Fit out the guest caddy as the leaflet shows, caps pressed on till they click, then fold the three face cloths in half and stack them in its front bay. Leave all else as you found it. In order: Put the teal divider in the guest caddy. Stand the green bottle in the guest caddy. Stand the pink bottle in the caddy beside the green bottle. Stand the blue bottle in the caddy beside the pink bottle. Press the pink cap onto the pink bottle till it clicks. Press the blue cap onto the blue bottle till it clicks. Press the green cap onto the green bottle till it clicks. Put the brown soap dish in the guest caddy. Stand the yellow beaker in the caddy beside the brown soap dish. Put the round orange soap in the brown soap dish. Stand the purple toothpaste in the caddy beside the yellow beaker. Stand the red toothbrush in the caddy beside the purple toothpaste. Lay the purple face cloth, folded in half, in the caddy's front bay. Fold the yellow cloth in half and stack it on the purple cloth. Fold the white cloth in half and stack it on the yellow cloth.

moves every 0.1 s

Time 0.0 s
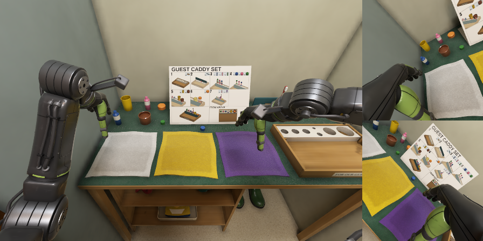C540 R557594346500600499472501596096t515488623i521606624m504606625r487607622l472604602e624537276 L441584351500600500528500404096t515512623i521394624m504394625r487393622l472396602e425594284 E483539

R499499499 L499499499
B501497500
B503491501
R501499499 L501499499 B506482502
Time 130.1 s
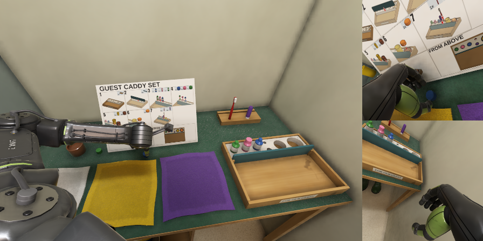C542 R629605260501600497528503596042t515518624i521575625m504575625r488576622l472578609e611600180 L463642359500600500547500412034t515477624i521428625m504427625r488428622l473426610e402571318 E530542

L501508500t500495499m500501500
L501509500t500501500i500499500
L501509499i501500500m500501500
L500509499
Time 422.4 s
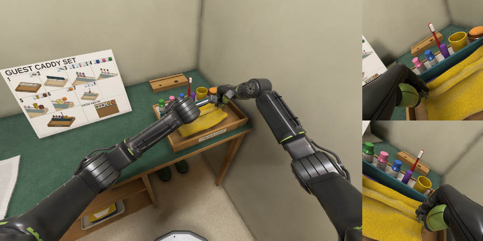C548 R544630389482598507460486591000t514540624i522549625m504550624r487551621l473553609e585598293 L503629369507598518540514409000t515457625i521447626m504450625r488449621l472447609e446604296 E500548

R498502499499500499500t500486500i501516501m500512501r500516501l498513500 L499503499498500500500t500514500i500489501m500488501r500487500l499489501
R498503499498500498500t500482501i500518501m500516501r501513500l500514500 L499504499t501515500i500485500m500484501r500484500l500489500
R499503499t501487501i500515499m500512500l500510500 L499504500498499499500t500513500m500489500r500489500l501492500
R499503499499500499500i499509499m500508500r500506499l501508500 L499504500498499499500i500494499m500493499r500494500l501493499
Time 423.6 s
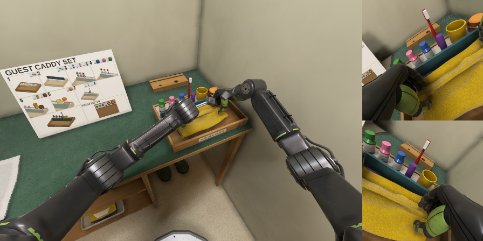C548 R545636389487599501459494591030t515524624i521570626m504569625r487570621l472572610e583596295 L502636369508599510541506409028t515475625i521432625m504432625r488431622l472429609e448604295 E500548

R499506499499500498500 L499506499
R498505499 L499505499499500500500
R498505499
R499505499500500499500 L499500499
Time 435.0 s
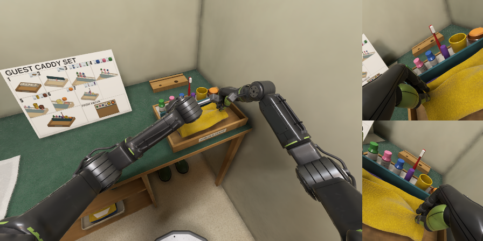C548 R546630385482598507460486590001t515535625i520551626m504550626r487547622l472549609e588599290 L503626368507598518541514410001t516463626i522446627m504447626r487453622l473451609e447603296 E500548

hold
R500496499 L499495499
R500492498501499500500 L500492498501499501500
R499488498502498501500 L501487496502499501500
R499485498503498501500 L501484496503499501500
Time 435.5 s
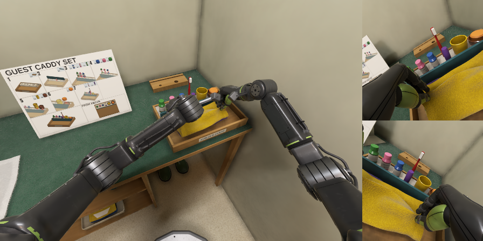C548 R546628384481598508459485590001t515535625i520551626m504550626r487547622l472549609e589599290 L503623367506598520541516410001t516463626i522446627m504447626r487453622l473451609e447603296 E500548

R498483499503498501500 L500482496503498501500
R498483500503498501500 L500482497503498501500
R498482502503499501500 L499482500503498501500
R498482503503499501500 L498481502503499501500
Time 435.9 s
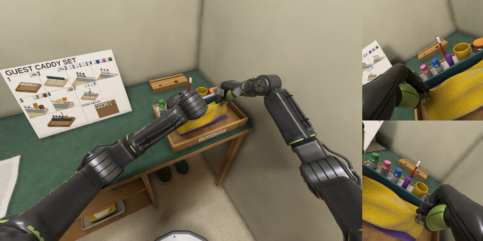C548 R546621385479597512457480588001t515535625i520551626m504550626r487546622l472549609e590598290 L504616367504597524544521412001t516462626i522446627m504447626r487453622l473451609e449601298 E500548

R497481504502499501500 L497480504502500501500
R495480505502500501500 L496480505502500501500
R495480507502500501500 L495480507502500501500e499487509
R495481507502500501500 L495480507502500501500
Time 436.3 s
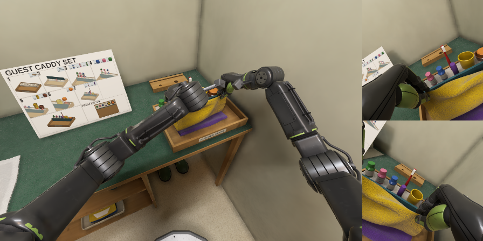C548 R544613388478596515456477587001t515535625i520551626m504550626r487546622l472549609e589595293 L502608369502596527543524413001t516462626i522446627m504447626r487453622l473451609e449597301 E500548

R495481507503500501500 L495480508502500501500
R495481507 L495480508502500501500
R495481507502500501500 L495480507502500501500
R495481507502500501500 L495480507502500500500
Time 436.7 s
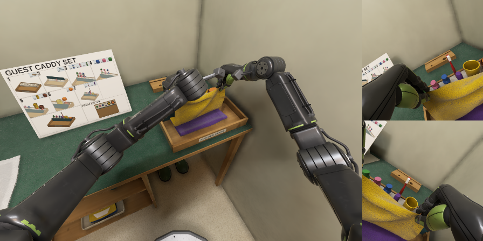C548 R543606392476596518457473586001t515535625i520551626m504551626r487546622l472549609e587591296 L501600373500595530543527414001t516462626i522446627m504447626r487453622l473451609e449592304 E500548

R495481507503500501500 L496480507503500500500
R495480506 L496480507503500501500
R495480504502500501500 L496479505502500501500
R496479503503500501500 L496479503502500501500
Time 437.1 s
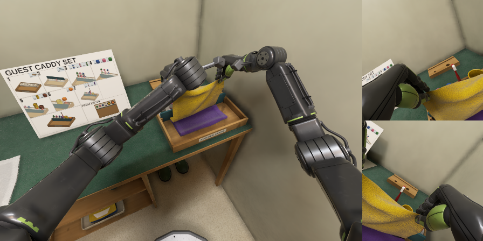C548 R541598395475595521457470585001t515535625i520551626m504551626r487546622l472549609e585588299 L499592377499594533543530415001t516462626i522446627m504447626r487453622l473451609e449588306 E500548

R498480501 L497480501503500501500
R498480500503500501500e502491504 L498481500503500501500
R498480498 L499481499502500501500
R499482497502500501500 L499482498502500501500
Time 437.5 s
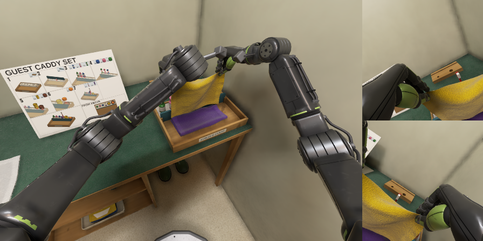C548 R540590396474593524458466584001t515535625i520551626m504551626r487546622l472549609e586584301 L499584378498593536542534416001t516462626i522446627m504447626r487453622l473451609e450584308 E500548

R499485498502500501500 L499485497
R499491498 L498490498501500500500e498493503
R498495498 L499495498501500500500
hold
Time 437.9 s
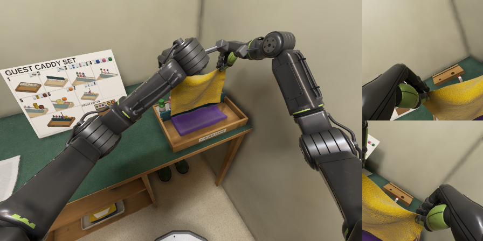C548 R540586396473593525458465584001t515535625i520551626m504551626r487546622l472549609e587583301 L498580377497592538542536416001t516462626i522446627m504447626r487453622l473451609e449581309 E500548

L499499499
hold
hold
hold
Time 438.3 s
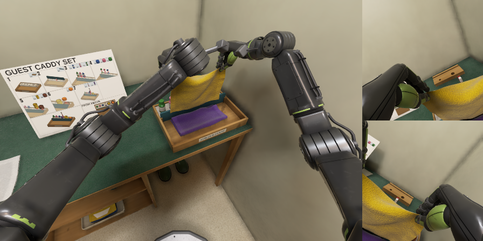C548 R540586396473593525458465584001t515535625i520551626m504551626r487546622l472549609e587583301 L499580377497592538542536417001t516462626i522446627m504447626r487453622l473451609e449581309 E500548

hold
hold
hold
hold
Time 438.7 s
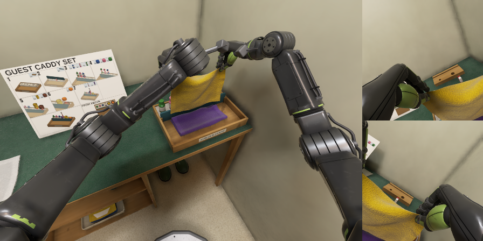C548 R540586396473593525458465584001t515535625i520551626m504551626r487546622l472549609e587583301 L499580377497592538542536417001t516462626i522446627m504447626r487453622l473451609e449581309 E500548

hold
hold
hold
hold
R499498496501501500500 L497497496
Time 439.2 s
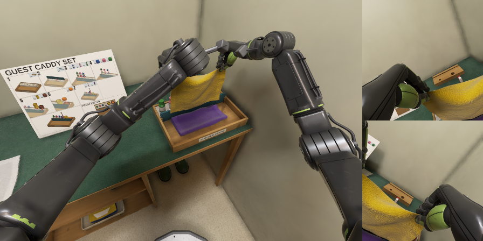C548 R540586396473593525458465584001t515535625i520551626m504551626r487546622l472549609e587583301 L499580377497592538542536417001t516462626i522446627m504447626r487453622l473451609e449581309 E500548

R498497492 L496496493501501500500
R496495486502502500500 L494495489502502501500
R493494481502503501500 L491494485502503501500
R491495476502504501500 L488493482502504501500
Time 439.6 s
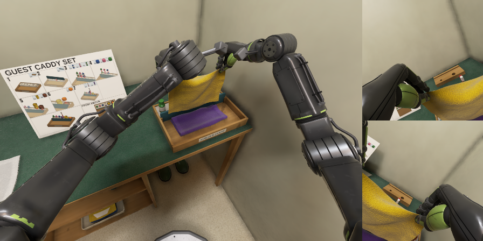C548 R539585392473592528460463584001t515535625i520551626m504551626r487546622l472549609e589586298 L497578374497592540540538416001t516462626i522446627m504447626r487453622l473451609e446583308 E500548

R489495474502504501500 L485494481502504501500
R487497473501504501500 L483496481501505500500
R485499474501505500500 L481497481500505500500
R483500474500505500500 L480499481500505500500
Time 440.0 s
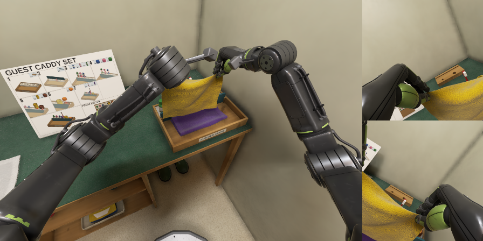C548 R534583380474591533467460586001t515535625i520551626m504551626r487546622l472549609e591592294 L490576366500591542533540414001t516462626i522446627m504447626r487453622l473451609e437586306 E500548

R482500474500505500500 L480499482501505501500
R483501474500505500500 L480500482501505501500
R483501474501504500500 L480499482501505500500e475505491
R483501474501504500500 L480499482500505500500
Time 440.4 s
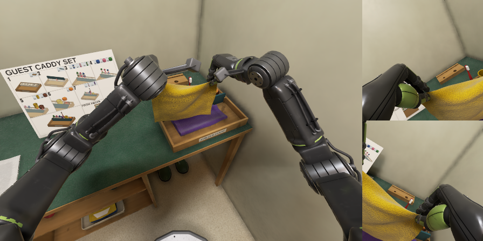C548 R527584370477591535474459587001t515535625i520551626m504551626r487546622l472549609e590596292 L482576358503590544526541413001t516462626i522446627m504447626r487453622l473451609e427590303 E500548

R482501474500505500500 L480499482500505500500
R482500474500505500500 L481500482500505500500
R483500475501505500500 L481499483501505500500
R485500477500504500500 L483499485501504500500
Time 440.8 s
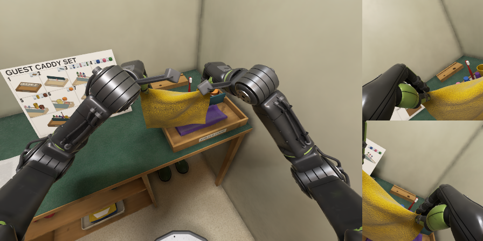C548 R520584359479590538481458589001t515535625i520551626m504551627r487546622l472549609e586600291 L474576351506590544520542411001t516462626i522446627m504447626r487453622l473451609e418593297 E500548

R487500481500503500500 L486500487500504501500
R491500486500502500500 L491500490500503501500
R495500491500502500500 L494499494
R498499495 L498499497
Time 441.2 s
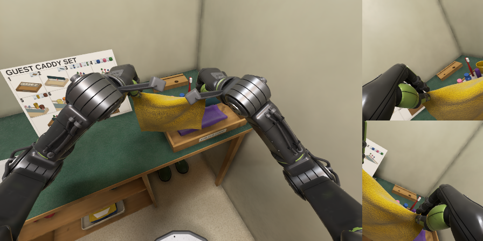C548 R516585353481590539484458589001t514535625i520551626m504551627r487546622l472549609e582602292 L469577348507589544516543411001t516462626i522446627m504447626r487453622l473451609e412594294 E500548

hold
hold
hold
hold
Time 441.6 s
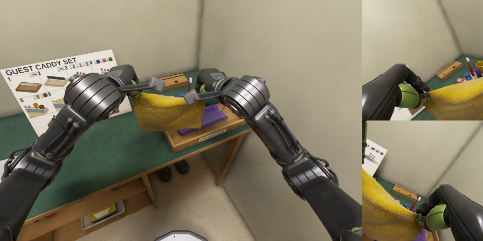C548 R516585353481590539484458589001t514535625i520551626m504551627r487546622l472549609e582602292 L469577347507590544516542411001t516462626i522446627m504447626r487453622l473451609e412594294 E500548

hold
R501499500 L501498499
hold
hold
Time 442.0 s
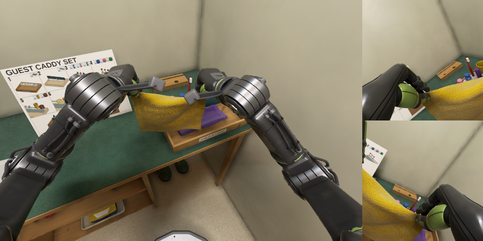C548 R516585353481590539484458589001t514535625i520551626m504551627r487546622l472549609e582602292 L469577347507590544516542411001t516462626i522446627m504447626r487453622l473451609e412594294 E500548

hold
hold
hold
hold
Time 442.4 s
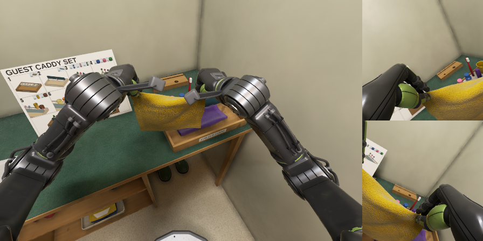C548 R516585353481590539484458589001t514535625i520551626m504551627r487546622l472549609e582602292 L469577347507590544516542411001t516462626i522446627m504447626r487453622l473451609e412594294 E500548

B499501502
B497504512
B493509529
B488514547
